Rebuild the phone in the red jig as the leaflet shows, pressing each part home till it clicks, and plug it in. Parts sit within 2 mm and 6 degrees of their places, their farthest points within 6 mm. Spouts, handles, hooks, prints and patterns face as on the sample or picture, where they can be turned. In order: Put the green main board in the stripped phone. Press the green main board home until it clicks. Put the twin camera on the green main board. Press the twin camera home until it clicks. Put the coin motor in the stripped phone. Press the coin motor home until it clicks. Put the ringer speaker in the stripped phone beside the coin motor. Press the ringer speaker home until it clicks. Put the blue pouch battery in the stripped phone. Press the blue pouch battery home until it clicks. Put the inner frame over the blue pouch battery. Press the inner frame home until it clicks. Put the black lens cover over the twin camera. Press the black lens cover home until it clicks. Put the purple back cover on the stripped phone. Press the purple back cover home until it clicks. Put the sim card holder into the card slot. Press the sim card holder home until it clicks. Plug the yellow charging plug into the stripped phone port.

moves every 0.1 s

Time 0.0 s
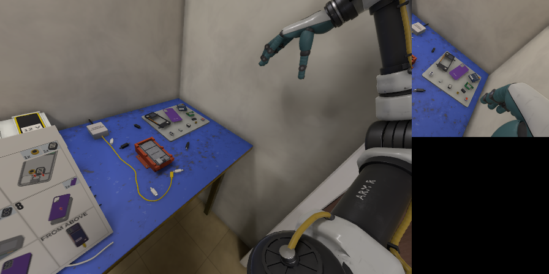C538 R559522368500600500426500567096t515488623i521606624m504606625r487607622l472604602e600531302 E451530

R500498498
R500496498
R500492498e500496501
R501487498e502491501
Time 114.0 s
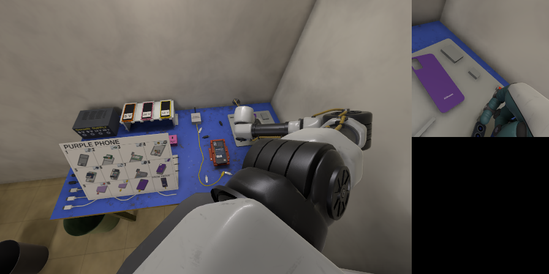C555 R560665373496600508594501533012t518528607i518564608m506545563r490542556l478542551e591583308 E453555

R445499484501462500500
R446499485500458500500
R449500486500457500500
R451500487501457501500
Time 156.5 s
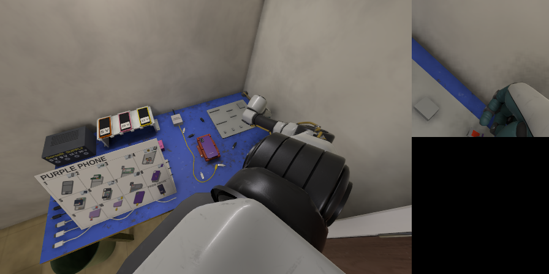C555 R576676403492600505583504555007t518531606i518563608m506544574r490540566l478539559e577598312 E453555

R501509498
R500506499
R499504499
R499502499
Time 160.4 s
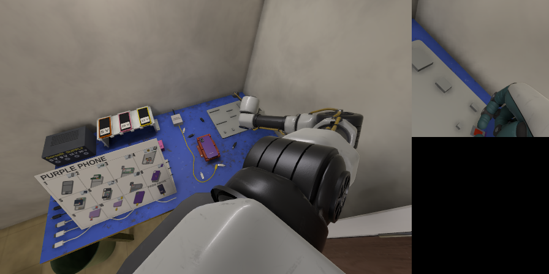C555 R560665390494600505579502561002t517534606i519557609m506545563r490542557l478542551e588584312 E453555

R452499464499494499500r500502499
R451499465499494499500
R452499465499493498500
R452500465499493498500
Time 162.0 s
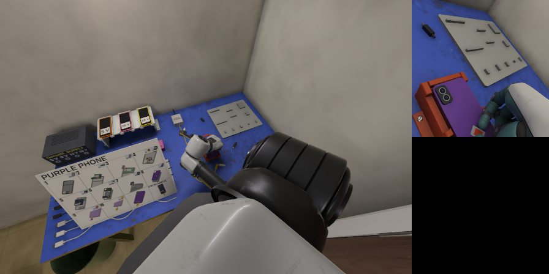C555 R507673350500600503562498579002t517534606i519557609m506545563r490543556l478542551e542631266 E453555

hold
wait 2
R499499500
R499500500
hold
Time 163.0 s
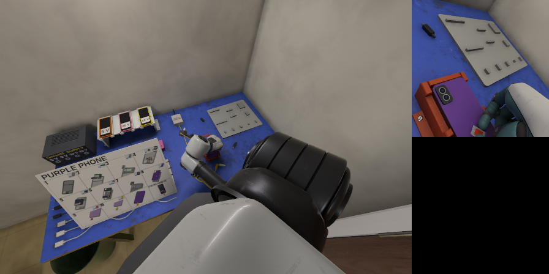C555 R507673350500600503562498579002t517534606i518557609m506545563r490543556l478542551e542631266 E453555

Rt500497501i500503500
Rt500497501
Rt500499500
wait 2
R499498500t500501500
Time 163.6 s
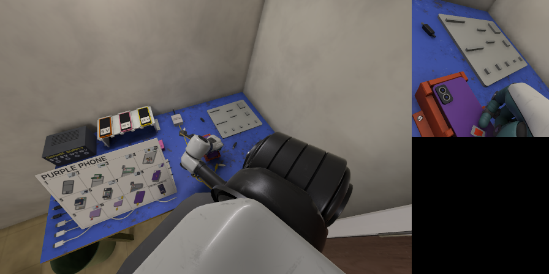C555 R507673350500600503562498579005t517532606i518559608m506545563r490543556l478542551e542631266 E453555

R499496500i500501501
R499493500i500502500m500500501
Rm500499505r500500503l500499501
Rm500500506r500499504l501498505
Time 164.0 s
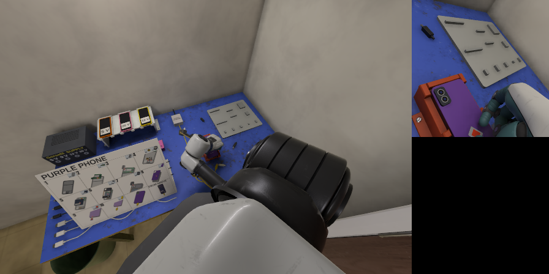C555 R507672350500600503562498579005t517533607i518561608m506544566r490543557l478541551e542631266 E453555

Rm500500506r500497507l500498504
Rm500500506r500498504l501498506
Rm500499505
R499497499500498500500t500498500i499502500r500500502l501500504
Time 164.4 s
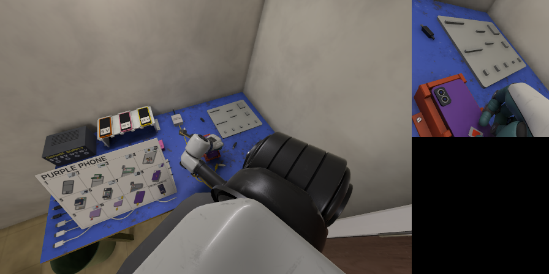C555 R507672350500600503562498579005t517533606i518562608m506544572r490541562l479539557e542631267 E453555

R499494499500495500500m500500502l500500502
R500492499500488500500r500500502
R500493500500480501500r500500502
R500495500500472501500i500500499
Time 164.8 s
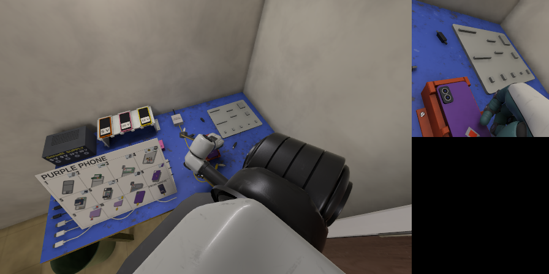C555 R507670350499600502549498587007t517531606i518563608m506544574r490541564l478539559e547630265 E453555

R501497499500465501500
R501497499500460501500r500499501
R500498499500458501500
R500498499499456501500
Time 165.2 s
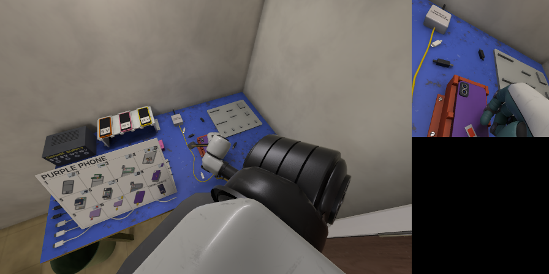C555 R508669350497600501491499600008t517531606i518563607m506544574r490540566l478539559e566622268 E453555

R500499499499456501500
R500498500499456501500
R499499500499457501500
R499498500498458501500
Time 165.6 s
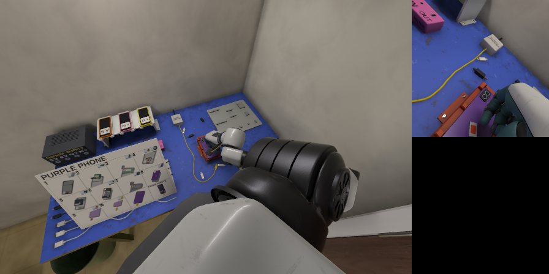C555 R508669350497600498441500581008t517531606i518563607m506544574r490540566l478539559e587604285 E453555

R499499500498459500500
R499499500499462500500
R499499501499465500500
R500499501499467500500
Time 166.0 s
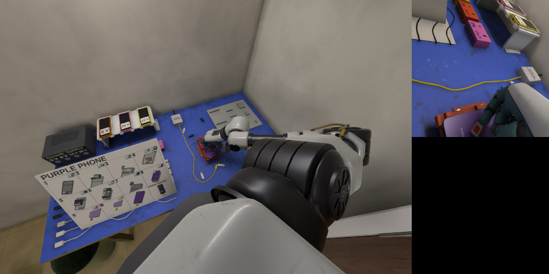C555 R508669349499600495408501539008t517531606i518563607m506544574r490540566l478539559e592587303 E453555

R500498500499468499500
R499498499499469499500
R499498499499468499500
R499498499498464500500
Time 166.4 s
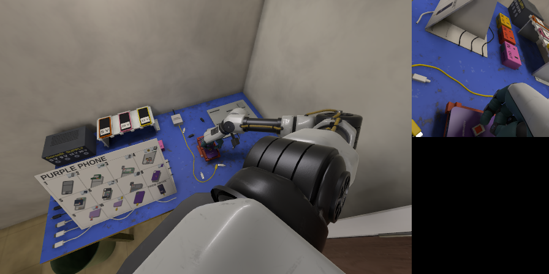C555 R509669349503600495400503491008t517531606i518563607m506544574r490540566l478539559e588584312 E453555

R499498498498459500500
R498498497499458499500
R498499497500458499500
R499499498500463498500
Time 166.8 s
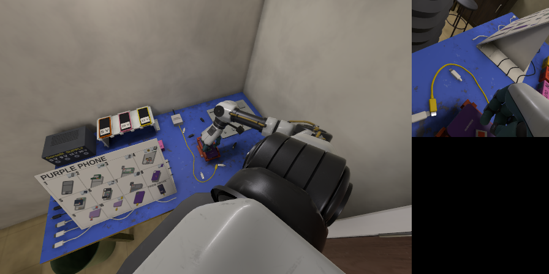C555 R509669349506600496422503438008t517531606i518563607m506544574r490540566l478539559e577598313 E453555

R499499499499469498500
R500499499500478498500
R500499499500485499500
R500499499500492499500
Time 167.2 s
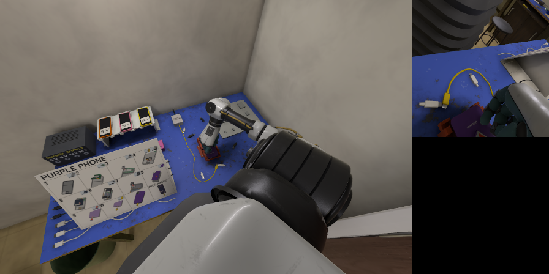C555 R509669349509600498441503419008t517531606i518563607m506544574r490540566l478539559e566607312 E453555

hold
hold
R498504499
R497508498500502500500
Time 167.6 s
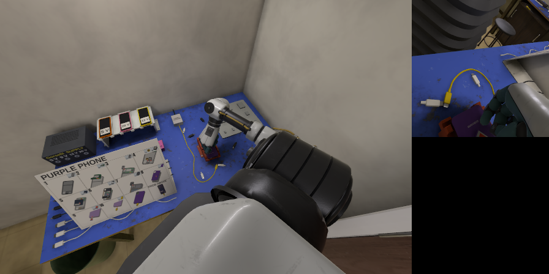C555 R508670349509600498443503418008t517531606i518563607m506544574r490540566l478539559e564608312 E453555

R497510498
R499508499
R499505500
R499502500
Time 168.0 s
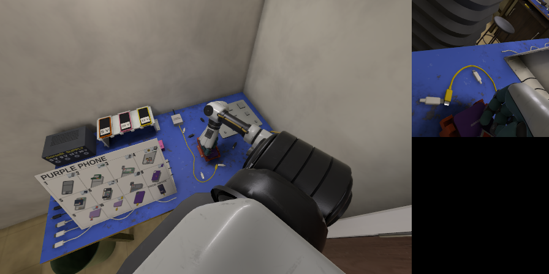C555 R508674349509600498442503419008t517531606i518563607m506544574r490540566l478539559e562611310 E453555

hold
Ri500500501
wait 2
Rt500505500i500496501
hold
R500500500501500499500i500495500
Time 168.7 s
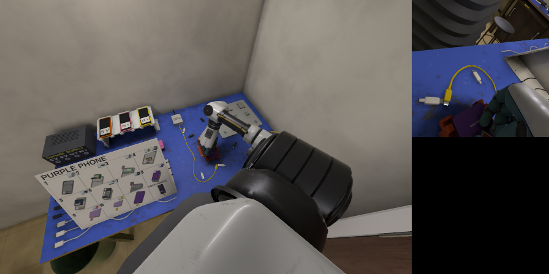C555 R508673349509600498442503419003t517534606i518561608m506544574r490540566l478539559e562611311 E453555

Ri500495500
Rt500499500i500495500
Rt500499499i500498499
Rt501502498i501497498m500500497r500500498l501501498
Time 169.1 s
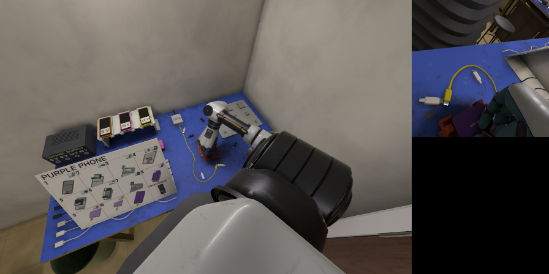C555 R508673349509600498442504419002t517534607i518558608m506544574r490540566l478539559e562611311 E453555

Rt501504497i501497498r500500497
R500500499m500500497l501501497
Rt500505498i500495499m500500497r500500497
Rm500500497r500500497l500500498
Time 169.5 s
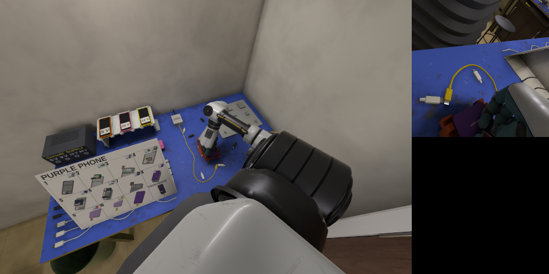C555 R508674349510600498442504419002t518534606i519558607m506544571r490540563l479540556e562611310 E453555

Rm500500497r500500497l500500498
Rt500506497i501495498m500500497r500500497l500500498
Rt500507496m500500497r500500497l500501498
R500496499t501510495i502492496m500500497l500501498
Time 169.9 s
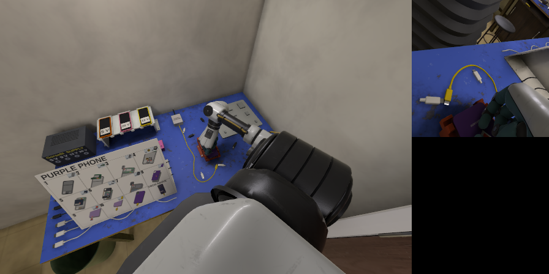C555 R508674349509600498442504419002t518534606i518558608m506544567r490540560l479540554e562611310 E453555

R501490499500501500500m500500497r500501498l500501498
R503482499500505500500r500501498l500501498
R505478497501511500500t500506498i500494497m500501498
R509483495501519500500t500505498i500495497r499501499
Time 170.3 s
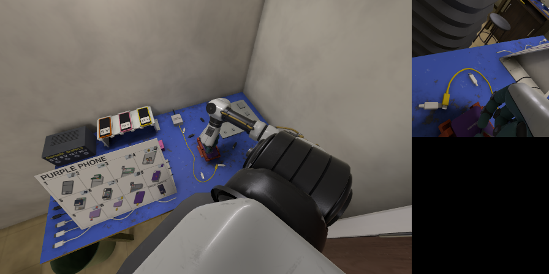C555 R510668348510600498436505423002t518534606i519558608m506544564r490541557l478542552e569605312 E453555

R513491493501525500500
R513498493501525499500t501507497i501494497r500502499
R511502494501521499500t501508496i501493496
R506505496501514500500t501507497i501494497
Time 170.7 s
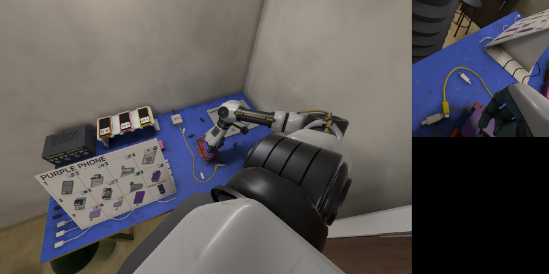C555 R514667346510599497416507447002t518534607i518558608m506545563r490542556l478542551e583586315 E453555

R503507498500508500500t501505498i501495498
R500505499
Rt500505497
hold
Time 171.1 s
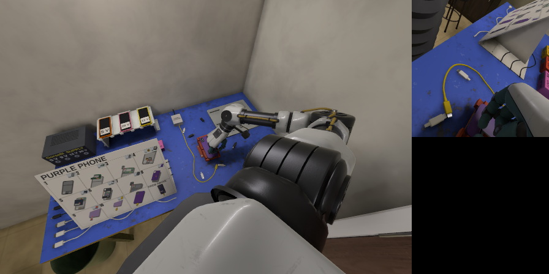C555 R515669345509599496412506453002t518534607i519558608m506545563r490543556l478542551e585585315 E453555

hold
R497499495501500501500
R494500489
R490500480500499502500
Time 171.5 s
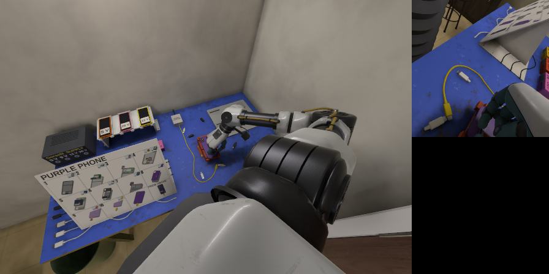C555 R514669344509600497412506453002t518534606i519558608m506545563r490543556l478542551e586585314 E453555

R488502475499499503500
R488506474500500503500
R490511478500500503500
R493512486
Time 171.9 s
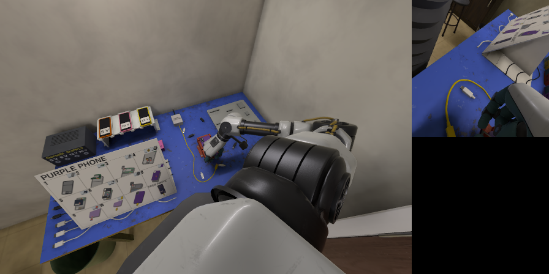C555 R510672334505600496412502452002t518534606i519558608m506545563r490543556l478542551e587590309 E453555

R496511494
R498506499
hold
R499499500
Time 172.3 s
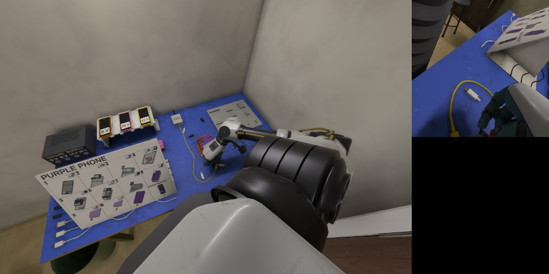C555 R510675333504600496412502452002t518534606i519558608m506545563r490543556l478542551e585595305 E453555

hold
hold
R498499501499502501500
R498499503498504501500
R498499504
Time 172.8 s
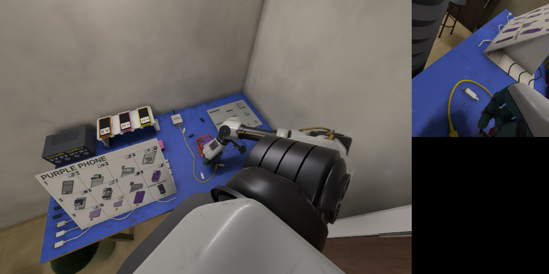C555 R509675333503600495411500454002t518534606i519558608m506545563r490543556l478542551e585595305 E453555

R497499503
hold
hold
hold
R499498501
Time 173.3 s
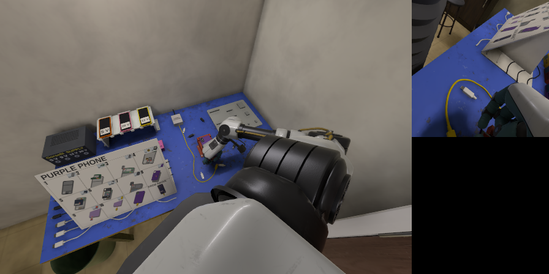C555 R509675334503600494411500455002t518534606i519558608m506545563r490543556l478542551e585596305 E453555

hold
hold
R498499500
hold
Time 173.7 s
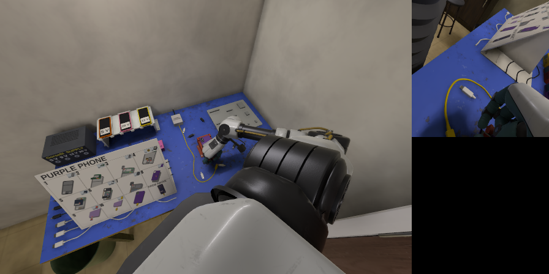C555 R509675335503600494411500455002t518534606i519558608m506545563r490543556l478542551e585596306 E453555

R499499500
Rt501504498i501495496
R499499500
R498499501
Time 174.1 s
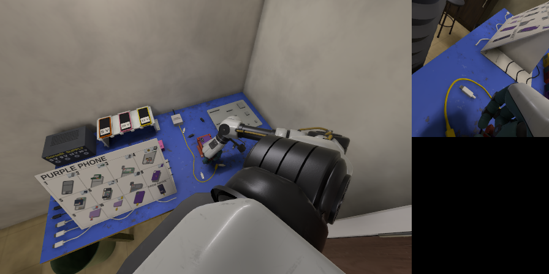C555 R509675335503600494411500455002t518534607i519558607m506545563r490543556l478542551e584596306 E453555

hold
hold
R499499501
hold
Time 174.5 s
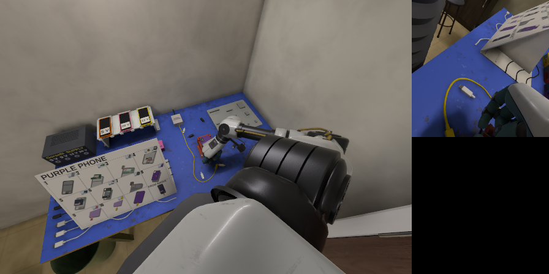C555 R509675335503600494411500455002t518534607i519558607m506545563r490543556l478542551e584596306 E453555

Rt500506498
Rt500507497i501493497
R498499501t500508496i501492496
R498499503t500505498i501495498
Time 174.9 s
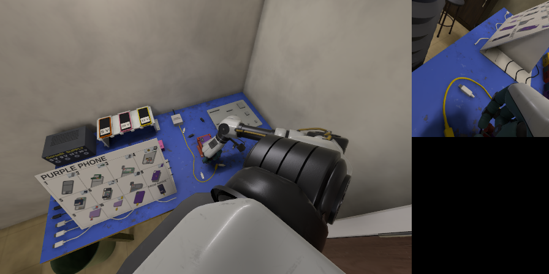C555 R508675336503600494411500455002t518534607i518558608m506545563r490543556l478542551e584596306 E453555

R497499503
R498498503
hold
hold
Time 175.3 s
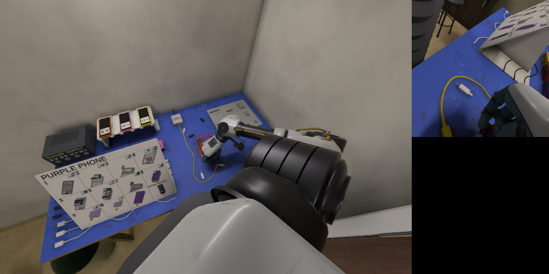C555 R508675337503600494411500455002t518534607i519558608m506545563r490543556l478542551e583597306 E453555

R498499500
hold
hold
Rt500502499i500497499
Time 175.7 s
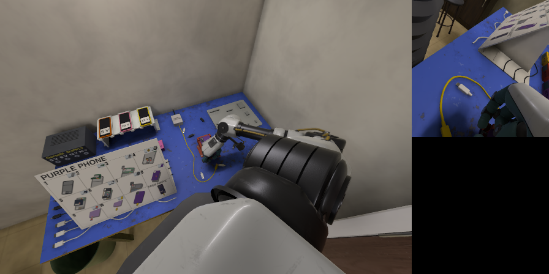C555 R508675337503600494411500455002t518534607i519558608m506545563r490543556l478542551e583597306 E453555

Rt500500499i500499500
Rt500498500i500502500
Rt500495501i500505500
Rt500495500i499507499m500499503r500499502l500499501
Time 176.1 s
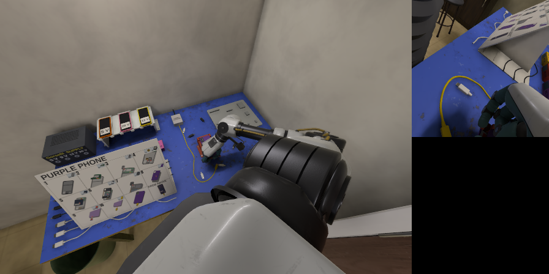C555 R508675337503600494411500455007t518531607i519561608m506545563r490543556l478542551e583597306 E453555

Rt500497500i499505500m500499507r500497503l500500503
Ri499503500m500498507r500498506l500499504
Rm500499507r500499504
R500499498m500500505r500500503l501497504
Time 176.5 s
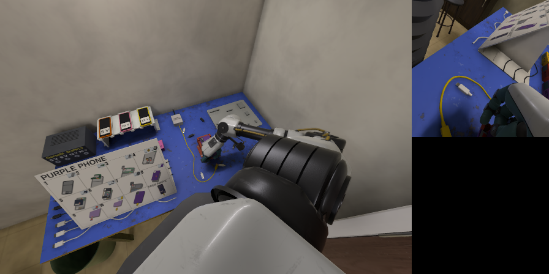C555 R508675337503600494411500455009t518529607i518565608m506543571r490540561l478541555e583597306 E453555

R501499495r500500502l501498503
R501499492499503501500l501499503
R499500492498506504500r500500502
R496500494497510506500m500500501r500500502l500500502
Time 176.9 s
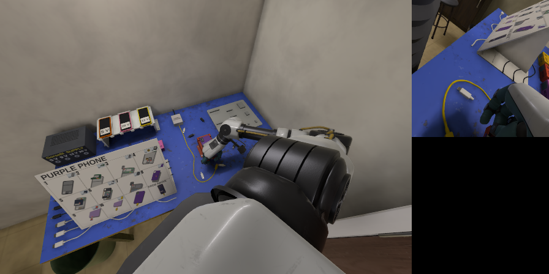C555 R508675334500600493409497459010t518529607i518565608m506543574r490540563l479539558e585595306 E453555

R493501497496512507500
R492501498496513508500r500500502
R492501499497513508500
R493500500498510506500
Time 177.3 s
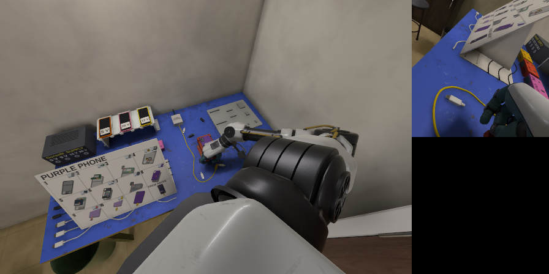C555 R505676333487599489404485477010t518529607i518565608m506543574r491540566l479539560e588592305 E453555

R494499503
R495499506
R495499508
R495499508
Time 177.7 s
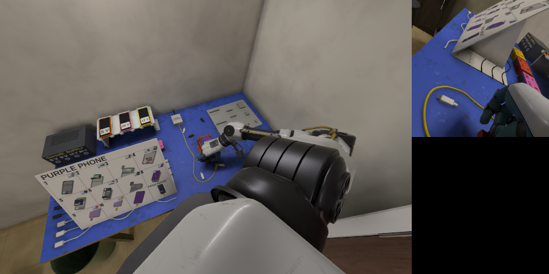C555 R503676336485598488404483479010t518529607i518565608m506543574r491540566l479539560e587593305 E453555

R496499508500500500500t499500499
R496498508
R495499508
R495499509
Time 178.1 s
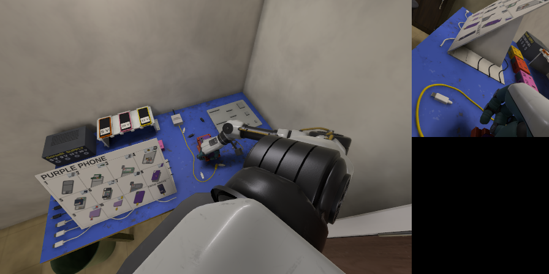C555 R502676338485598488404483480011t522528606i518565608m506543574r491540566l479539560e585595306 E453555

R494499511t495501500
R494499513t493502500
R494499514
R494499513t488503499
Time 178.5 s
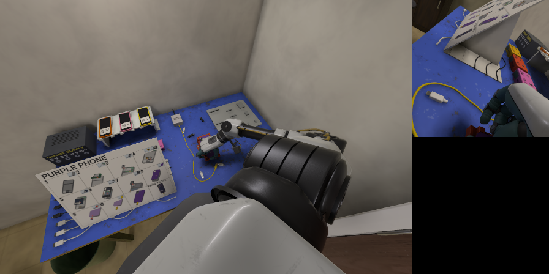C555 R501676341485598488403483481012t528527607i518565608m506543574r491540566l479539560e583597307 E453555

Rt485504498
Rt483505498
Rt482505497
Rt480506497
R495499511t479506497
R494498513
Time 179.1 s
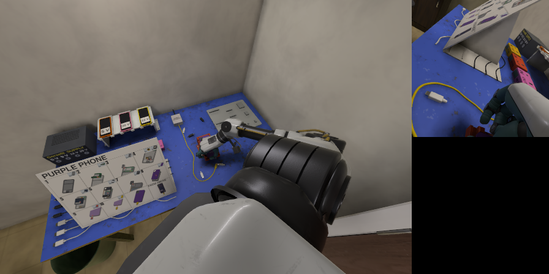C555 R501676342485598488403483482012t528527607i518565608m506543574r491540566l479539560e582598307 E453555

R493498515t480507496
R493499515
R494499514t479508496
R496499509
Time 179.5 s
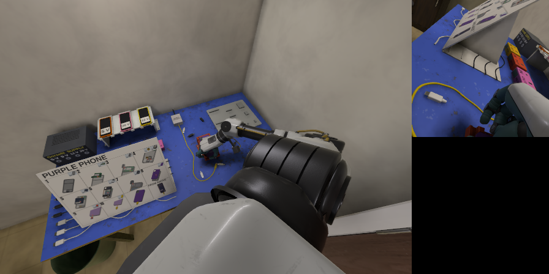C555 R501676342485598488403483483012t528527607i518565608m506543574r491540566l479539560e582598308 E453555

R498499503t479508495
R500500497
R502500493t483507495
R505498492t485506496
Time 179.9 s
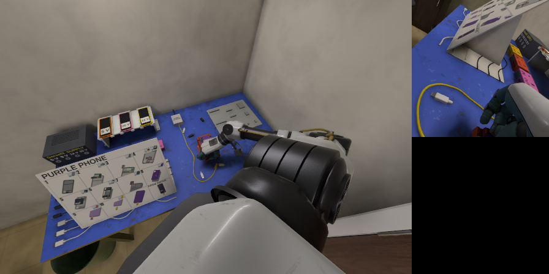C555 R502676339485598489403483482009t519530605i518565608m506543574r491540566l479539560e585595306 E453555

R508496493t488504498
R511494496
R511493499t493500500
R508495500t496498501
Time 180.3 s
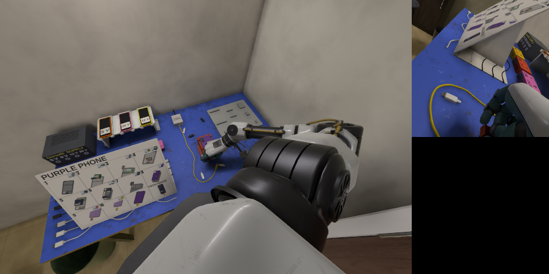C555 R507675335485598489403483480003t508536602i518565608m506543574r491540566l479539560e589587308 E453555

Rt498496502
Rt501495503
Rt503495503
Rt508497502
